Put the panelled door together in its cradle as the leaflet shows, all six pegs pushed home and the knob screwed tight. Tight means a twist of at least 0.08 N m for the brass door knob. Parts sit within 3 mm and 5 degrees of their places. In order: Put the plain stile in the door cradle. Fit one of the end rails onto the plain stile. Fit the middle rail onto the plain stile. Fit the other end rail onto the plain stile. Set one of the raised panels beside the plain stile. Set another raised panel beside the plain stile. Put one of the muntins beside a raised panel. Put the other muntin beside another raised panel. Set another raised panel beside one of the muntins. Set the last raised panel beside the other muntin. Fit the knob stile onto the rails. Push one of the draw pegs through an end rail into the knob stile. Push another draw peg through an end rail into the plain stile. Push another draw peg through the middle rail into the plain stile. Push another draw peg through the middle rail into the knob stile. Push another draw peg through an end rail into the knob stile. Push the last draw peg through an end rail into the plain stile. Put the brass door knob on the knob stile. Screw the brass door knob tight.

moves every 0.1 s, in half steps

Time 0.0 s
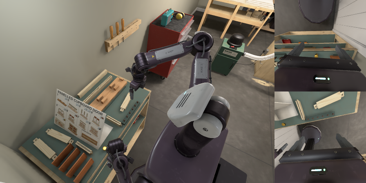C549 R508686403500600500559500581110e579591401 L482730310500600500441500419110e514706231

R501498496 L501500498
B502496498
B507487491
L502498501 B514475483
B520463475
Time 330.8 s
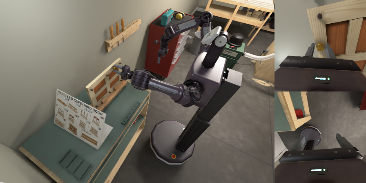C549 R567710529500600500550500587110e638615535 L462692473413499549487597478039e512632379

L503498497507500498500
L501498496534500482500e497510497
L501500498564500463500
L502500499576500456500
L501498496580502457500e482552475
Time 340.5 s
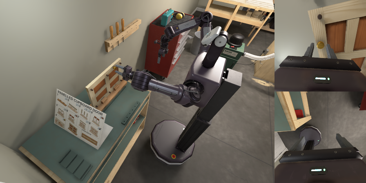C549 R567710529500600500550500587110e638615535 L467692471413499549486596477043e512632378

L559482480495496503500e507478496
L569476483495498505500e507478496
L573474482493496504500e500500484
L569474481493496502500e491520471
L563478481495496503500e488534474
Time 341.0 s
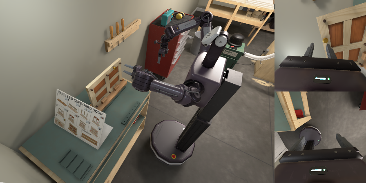C549 R567710529500600500550500587110e638615535 L485686466411500546485594470043e513629373

L554480483495496503500e487540478
L538484489e490532485
L522492493499498502500e493520496
L509496496e496510499
Le499504502
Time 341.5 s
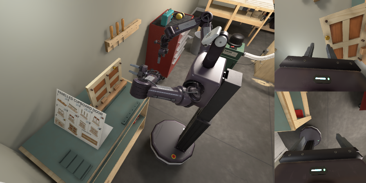C549 R567710529500600500550500587110e638615535 L494683464410499544484593468043e511636369

hold
hold
hold
hold
hold
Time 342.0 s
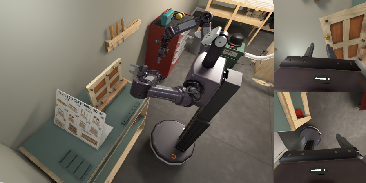C549 R567710529500600500550500587110e638615535 L494682464410499544484593468043e511636370

hold
hold
hold
hold
hold
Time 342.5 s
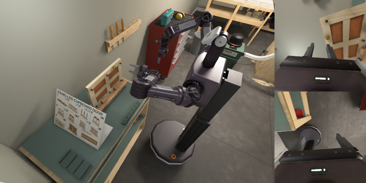C549 R567710529500600500550500587110e638615535 L494683464410499544484593468043e511636370

done
